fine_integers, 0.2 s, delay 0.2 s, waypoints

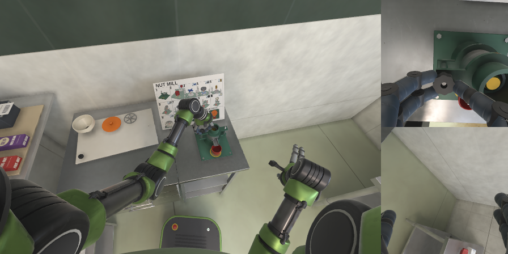R 388 -392 246, 69 -38 -62, 55 -30 78, 126, tips 0 -75 146, 12 74 147, -12 74 147. L 592 -30 135, 1 -1 -100, 23 -97 1, 17, tips 0 18 144, 12 -18 146, -12 -14 145. Base. Camera 103 3 918, 55 4 -84, 7 -100 0
38793,-39181,24649,19846,11752,5658,12610,0,-7489,14557,1151,7369,14671,-1152,7369,14671,59160,-3008,13500,31107,3619,101,1722,0,1827,14423,1152,-1795,14558,-1151,-1415,14513,0,0,0

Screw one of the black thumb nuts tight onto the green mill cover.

38793,-39181,24632,19839,11752,5649,12610,0,-7483,14560,1152,7360,14675,-1151,7360,14675,59314,-3031,13701,28617,-12482,-148,1563,0,1942,14428,1151,-1897,14574,-1152,-1523,14521,14,-11,-6
